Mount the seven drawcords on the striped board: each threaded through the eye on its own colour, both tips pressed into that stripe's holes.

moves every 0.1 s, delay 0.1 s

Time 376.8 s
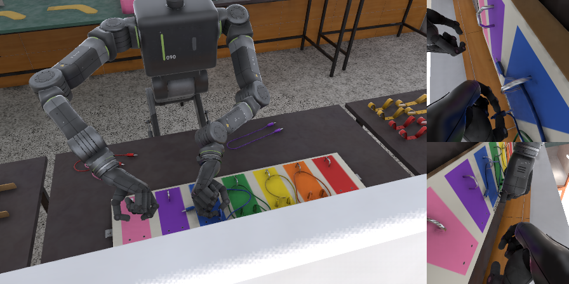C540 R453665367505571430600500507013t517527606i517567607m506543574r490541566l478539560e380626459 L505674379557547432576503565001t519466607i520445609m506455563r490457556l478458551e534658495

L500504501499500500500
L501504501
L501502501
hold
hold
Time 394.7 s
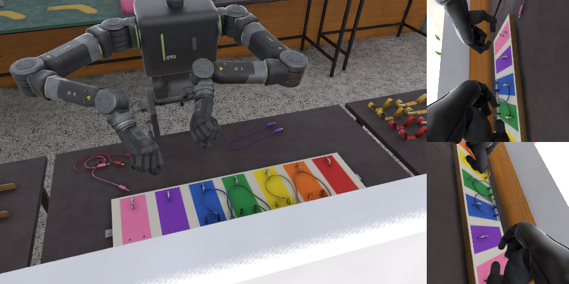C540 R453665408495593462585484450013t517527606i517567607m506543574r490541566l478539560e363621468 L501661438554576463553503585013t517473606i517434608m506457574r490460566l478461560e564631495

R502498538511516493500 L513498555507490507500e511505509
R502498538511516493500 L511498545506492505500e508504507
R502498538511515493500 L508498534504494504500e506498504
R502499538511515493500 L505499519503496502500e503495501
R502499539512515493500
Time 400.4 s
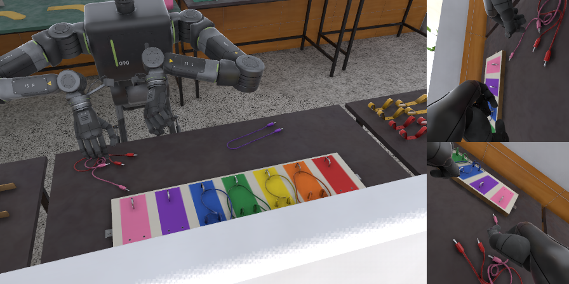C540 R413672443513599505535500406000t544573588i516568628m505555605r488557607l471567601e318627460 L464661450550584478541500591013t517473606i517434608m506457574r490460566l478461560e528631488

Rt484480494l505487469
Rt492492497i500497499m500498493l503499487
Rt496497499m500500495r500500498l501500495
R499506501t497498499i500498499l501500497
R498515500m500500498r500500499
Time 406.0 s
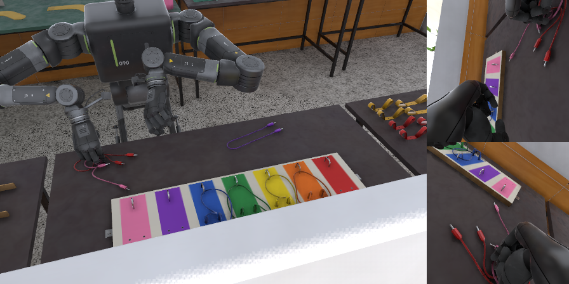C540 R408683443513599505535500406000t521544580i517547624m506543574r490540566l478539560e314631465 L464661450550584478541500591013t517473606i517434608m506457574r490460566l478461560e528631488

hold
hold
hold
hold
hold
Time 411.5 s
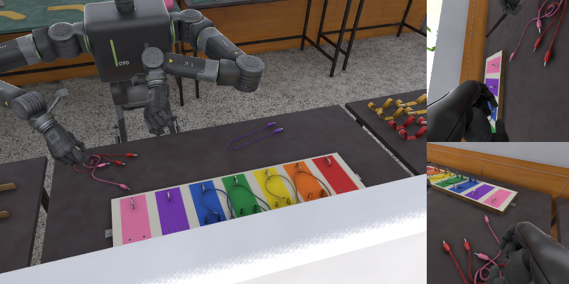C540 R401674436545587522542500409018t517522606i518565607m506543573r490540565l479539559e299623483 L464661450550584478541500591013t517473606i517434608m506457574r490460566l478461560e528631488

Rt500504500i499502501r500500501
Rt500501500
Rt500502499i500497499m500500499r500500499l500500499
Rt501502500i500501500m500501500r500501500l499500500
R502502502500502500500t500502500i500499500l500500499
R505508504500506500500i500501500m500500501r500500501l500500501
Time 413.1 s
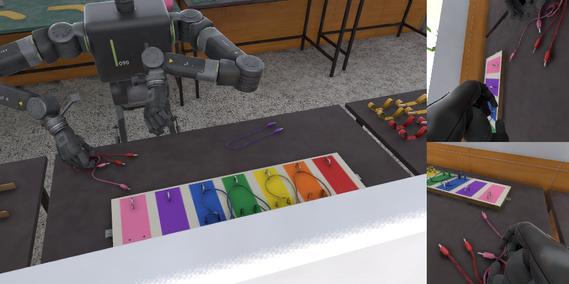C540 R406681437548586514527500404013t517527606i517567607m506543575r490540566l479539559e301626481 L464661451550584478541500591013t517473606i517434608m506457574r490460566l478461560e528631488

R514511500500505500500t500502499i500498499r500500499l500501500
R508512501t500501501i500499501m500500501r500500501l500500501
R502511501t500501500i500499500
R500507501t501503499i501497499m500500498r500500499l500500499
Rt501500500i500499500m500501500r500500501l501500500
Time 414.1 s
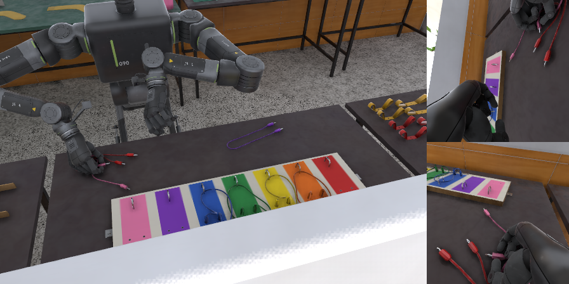C540 R410687437549586511522500402004t517533607i518561608m506543574r490540566l478539560e305632475 L464661450550584478541500591013t517473606i517434608m506457574r490460566l478461560e528631488

Ri500494500
Ri499500500
Rt500498499i500499499
Rt500501499i501496498m500500499r500500499l500500499
Rt500504498i501493497m500500497r500500497l501500497
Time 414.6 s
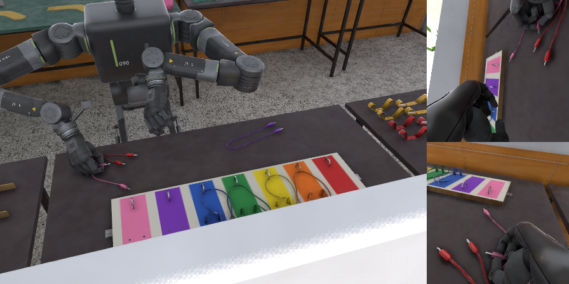C540 R410687437549586511522500402002t517534606i518558608m506544574r490540566l478539560e305632475 L464661450550584478541500591013t517473606i517434608m506457574r490460566l478461560e528631488

Rt501506497i501493497
Rm500500497r500500497l501501497
Rt501506497i501494497m500500497r500500497l501500497
Rm500500497r500500497
Rm500500497r500500497l500500498
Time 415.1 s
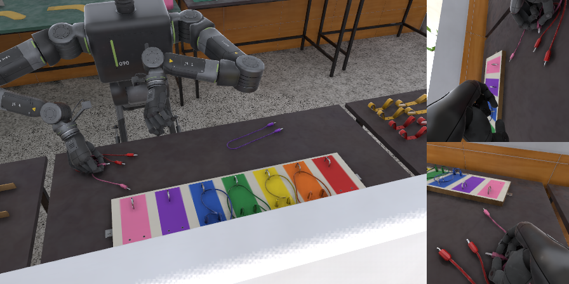C540 R410687437549586511522500402000t518535606i519555607m506544570r490540562l479539556e305632475 L464661450550584478541500591013t517473606i517434608m506457574r490460566l478461560e528631488

Rt500505498i501495498m500500497r500500497l500500498
Rm500500497l500500498
Rm500500497r500501497l500501498
Ri501494497m500500497
hold
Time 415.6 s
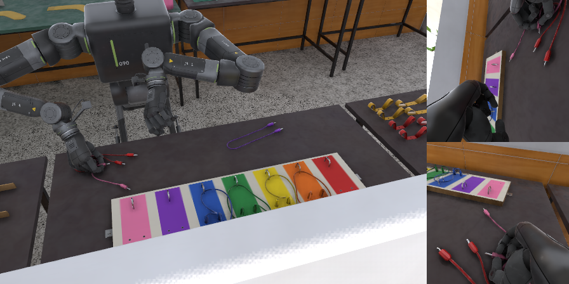C540 R410687437549586511522500402000t518535606i519555608m506544565r490540558l479540552e305632475 L464661450550584478541500591013t517473606i517434608m506457574r490460566l478461560e528631488

R501498501
R501497501t500506497m500501499r499501499l500501499
R501496501
R501495501499500501500
R501491501r500502499
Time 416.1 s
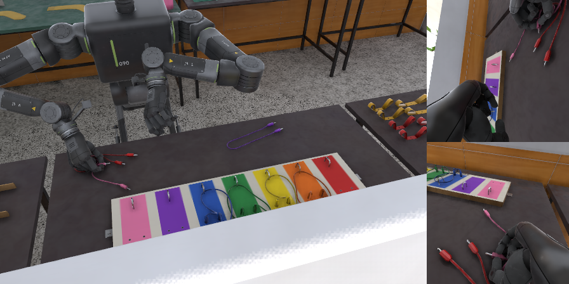C540 R410687437549586511522500402000t518535606i519555608m506545563r490541556l478541551e305632475 L464661450550584478541500591013t517473606i517434608m506457574r490460566l478461560e528631488

R501484501
R500477501
R499473501
R499470501
R497470502
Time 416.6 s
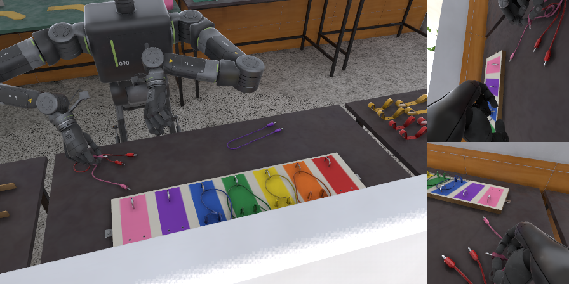C540 R410677437548587510521500402000t518535606i519555608m506545563r490543556l478542551e305629475 L464661450550584478541500591013t517473606i517434608m506457574r490460566l478461560e528631488

R495471502
R494471501
R493472501
R493472501
R493471501500499500500
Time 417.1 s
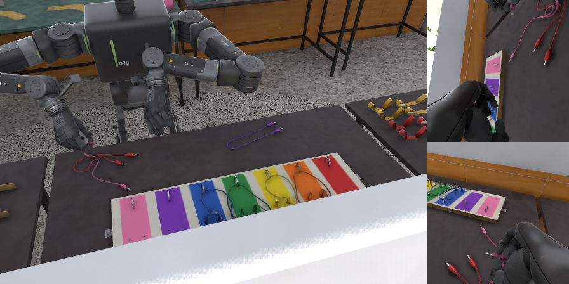C540 R406662437548587510521500402000t518535606i519555608m506545563r490543556l478542551e301622479 L464661450550584478541500591013t517473606i517434608m506457574r490460566l478461560e528631488

R493470500500498501500
R492470498499497503500 L496501496
R493470496498495504500e499489501 L487504486500501500500
R493470495498494505500 L478506476500502500500
R493470494498493505500 L474507471499503500500
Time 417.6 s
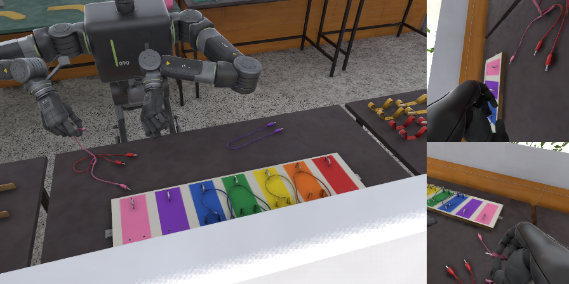C540 R402647435543589511528499404000t518535606i519555608m506545563r490543556l478542551e300617480 L459662445550584478542499591013t517473606i517434608m506457574r490460566l478461560e523632485

R492470494498493506500 L472508470
R492470494497492506500 L473508470499503500500
R490472491497492507500 L472508470
R486478486497491508500 L472508470499503501500
R483487481497491508500 L472508469499503501500e473499489
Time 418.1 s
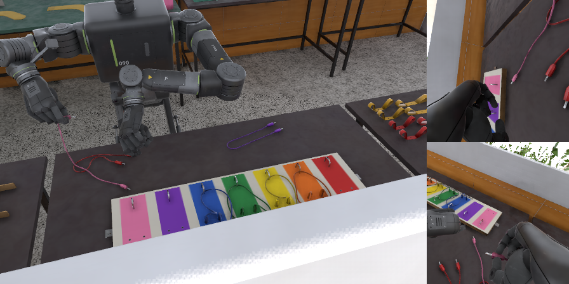C540 R396634430531594512541498409000t518535606i519555608m506545563r490543556l478542551e302614477 L445667429549584476546499589013t517473606i517434608m506457574r490460566l478461560e510634478

R480496479497491507500 L473508469499503501500
R479502478497492507500 L474510471499503500500
R478505477497492507500 L475513474
R480505478497492506500 L482517480
R480505479497493506500 L491522489499501501500
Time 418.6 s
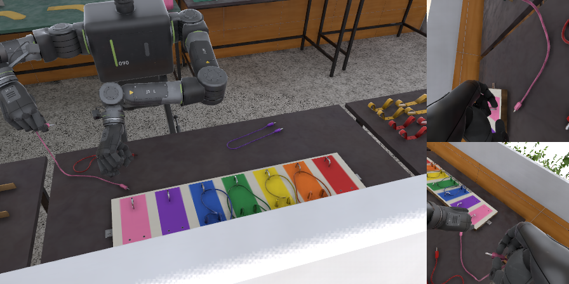C540 R386635420520597512553500415000t518535606i519555608m506545563r490543556l478542551e303615476 L433672416548584474549499587013t517473606i517434608m506457574r490460566l478461560e498634475

R485504485497495505500 L498520497
R493501493498497503500 L500510501
hold
hold
hold
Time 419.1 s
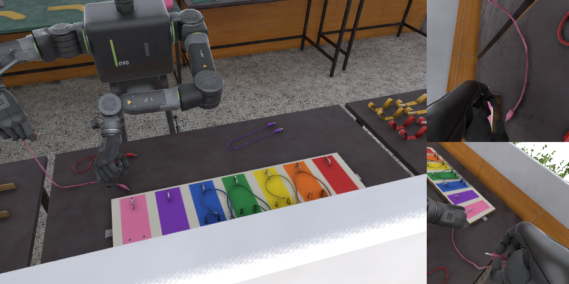C540 R381637414514599510558500419000t518535606i519555608m506545563r490543556l478542551e303615476 L432679414547584473549500587013t517473606i517434608m506457574r490460566l478461560e496638475

L501499501
hold
hold
hold
hold
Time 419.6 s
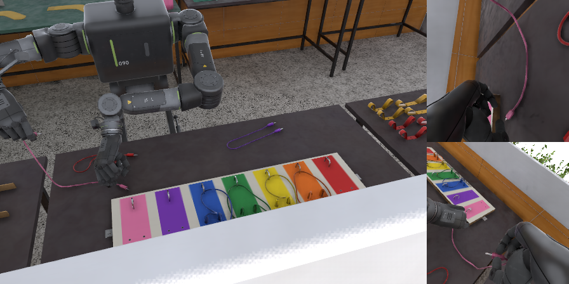C540 R381637414514599510558500419000t518535606i519555608m506545563r490543556l478542551e303615476 L432679414547584473549500587013t517473606i517434608m506457574r490460566l478461560e496638475

hold
hold
hold
hold
hold
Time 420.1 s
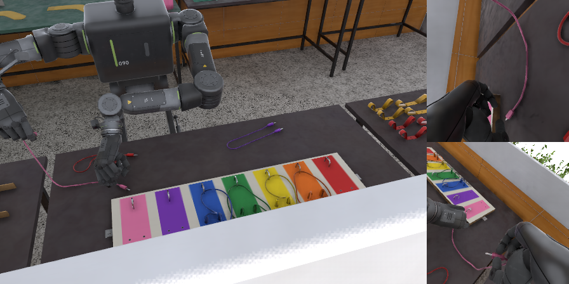C540 R381637414514599510558500419000t518535606i519555608m506545563r490543556l478542551e303615476 L432679414547584473549500587013t517473606i517434608m506457574r490460566l478461560e496638475

hold
hold
hold
hold
hold
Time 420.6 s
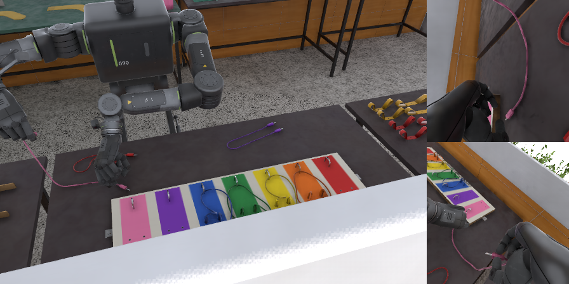C540 R381637414514599510558500419000t518535606i519555608m506545563r490543556l478542551e303615476 L432679414547584473549500587013t517473606i517434608m506457574r490460566l478461560e496638475

hold
hold
hold
hold
hold
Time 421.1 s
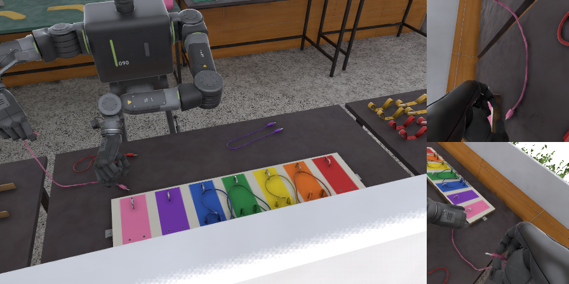C540 R381637414514599510558500419000t518535606i519555608m506545563r490543556l478542551e303615476 L432679414547584473549500587013t517473606i517434608m506457574r490460566l478461560e496638475

hold
hold
hold
hold
hold
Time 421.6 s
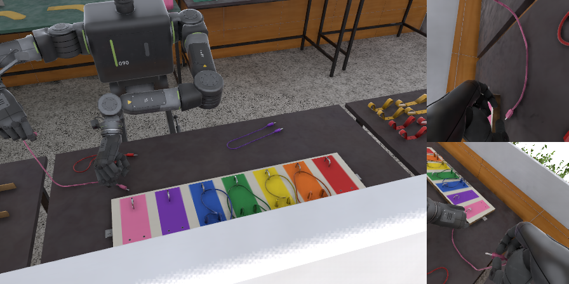C540 R381637414514599510558500419000t518535606i519555608m506545563r490543556l478542551e303615476 L432679414547584473549500587013t517473606i517434608m506457574r490460566l478461560e496638475

hold
hold
hold
hold
hold
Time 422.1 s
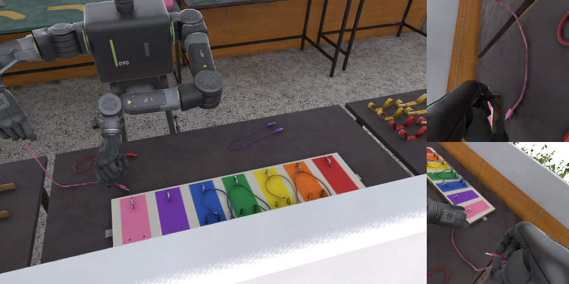C540 R381637414514599510558500419000t518535606i519555608m506545563r490543556l478542551e303615476 L432679414547584473549500587013t517473606i517434608m506457574r490460566l478461560e496638475

hold
hold
hold
hold
hold
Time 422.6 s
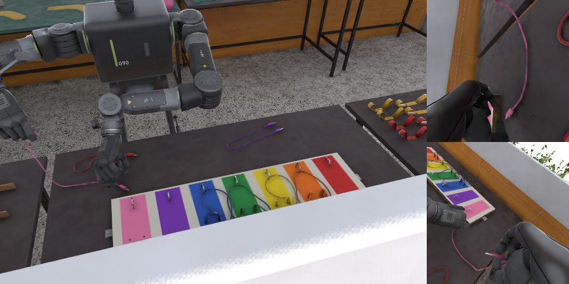C540 R381637414514599510558500419000t518535606i519555608m506545563r490543556l478542551e303615476 L432679414547584473549500587013t517473606i517434608m506457574r490460566l478461560e496638475

hold
hold
hold
hold
hold
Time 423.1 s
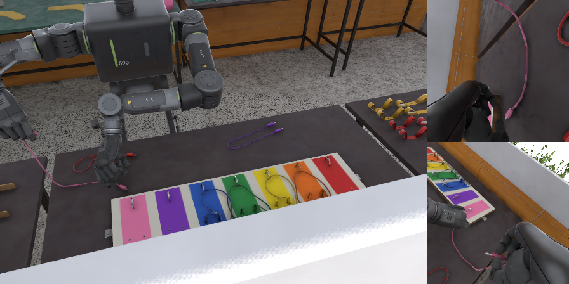C540 R381637414514599510558500419000t518535606i519555608m506545563r490543556l478542551e303615476 L432679414547584473549500587013t517473606i517434608m506457574r490460566l478461560e496638475

hold
hold
hold
hold
hold
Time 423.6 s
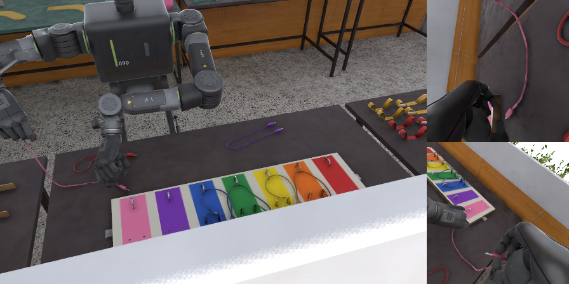C540 R381637414514599510558500419000t518535606i519555608m506545563r490543556l478542551e303615476 L432679414547584473549500587013t517473606i517434608m506457574r490460566l478461560e496638475

hold
hold
hold
hold
hold
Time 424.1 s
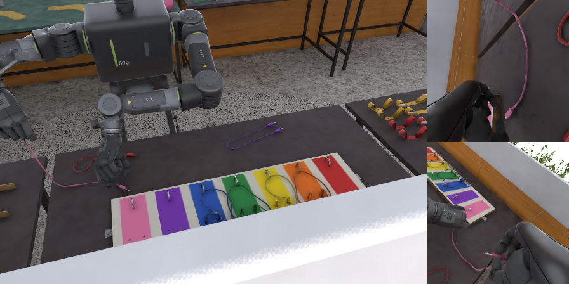C540 R381637414514599510558500419000t518535606i519555608m506545563r490543556l478542551e303615476 L432679414547584473549500587013t517473606i517434608m506457574r490460566l478461560e496638475

hold
hold
hold
hold
hold
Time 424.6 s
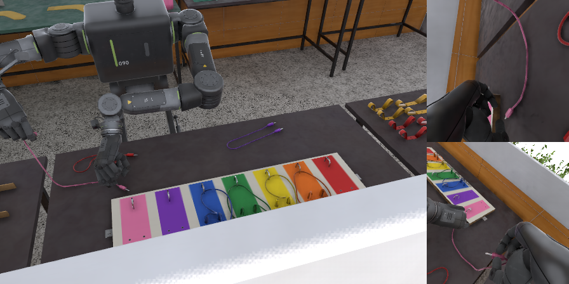C540 R381637414514599510558500419000t518535606i519555608m506545563r490543556l478542551e303615476 L432679414547584473549500587013t517473606i517434608m506457574r490460566l478461560e496638475

hold
hold
hold
hold
hold
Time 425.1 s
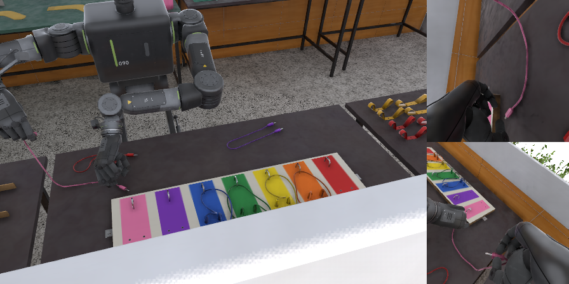C540 R381637414514599510558500419000t518535606i519555608m506545563r490543556l478542551e303615476 L432679414547584473549500587013t517473606i517434608m506457574r490460566l478461560e496638475

hold
hold
L499508499i500501499
L498516497501500500500t500497500i500503499r500500499l501500499
L498519498t500498500i500502500r500499500l501500500
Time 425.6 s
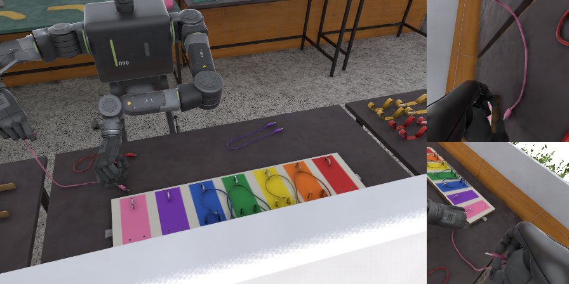C540 R381637414514599510558500419000t518535606i519555608m506545563r490543556l478542551e303615476 L431682413547584473549500587012t517472606i517434607m506457574r490460566l478461560e495640475

L499515499i500501500r500500499e497504500
Re499497501 L500509501t501497499i501504499m500500498r500500498l500500498e499501500
Lt500501500i500501500m500500501r500501500l499500500e499500500
Lt500498499i500503499m501500500r500500499l500500499
Lt500499501i500502501m500500502r500500501l500500501
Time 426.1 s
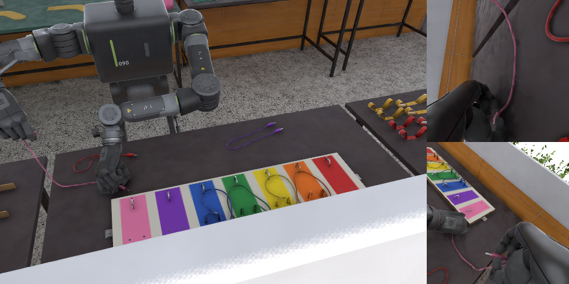C540 R381637414514599510558500419000t518535606i519555608m506545563r490543556l478542551e303614476 L431686412547584474549500587008t517470606i518437607m506457573r490460565l478461559e494641475

L501499501t500496501i500504501
Lt500496501i500504501r500500501
Lt500496500i501505500
Li501506500
Lt500498500i501506500
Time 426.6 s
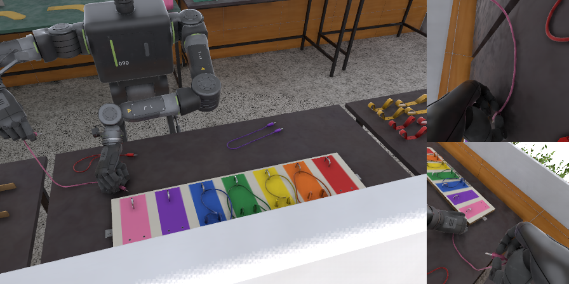C540 R381637414514599510558500419000t518535606i519555608m506545563r490543556l478542551e303614476 L431686412547584474549500587000t517465607i519443608m506457574r490460566l478461559e494641475

Lt500501500i500501500
Lt500499498i500502498m500500499
Lt501497497i501504497m500500497r500500498l501500498
Lt501495497i501505497r500500497
Lt501496498m500500497l501499497
